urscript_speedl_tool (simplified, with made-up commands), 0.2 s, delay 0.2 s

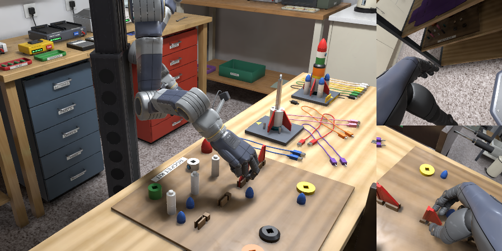R 143 575 859, 17 96 24, 81 0 -59, 22, tips 15 28 124, 24 65 126, 6 65 125, -10 40 66, -21 39 60. L -28 777 1650, 0 100 0, -99 0 13, 96, tips 15 12 123, 21 -106 124, 4 -106 125, -13 -107 122, -28 -104 102. Base. Camera 1428, -1 45 89, 100 1 0

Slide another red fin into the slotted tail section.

right: speedl(in_tool([0.000, 0.000, 0.000, 0.00, 0.00, 0.00]), a=5)
right: rq_move(213)
right: set_thumb([0.000, 0.024, 0.000])
right: set_index([0.000, -0.030, 0.000])
right: set_middle([0.000, -0.025, 0.000])
right: set_ring([0.000, 0.000, 0.000])
right: set_little([0.000, 0.000, 0.000])
left: speedl(in_tool([0.000, 0.000, 0.000, 0.00, 0.00, 0.00]), a=5)
left: rq_move(0)
left: set_thumb([0.000, 0.000, 0.000])
left: set_index([0.000, 0.000, 0.000])
left: set_middle([0.000, 0.000, 0.000])
left: set_ring([0.000, 0.000, 0.000])
left: set_little([0.000, 0.000, 0.000])
set_base([0.000, 0.000, 0.00])
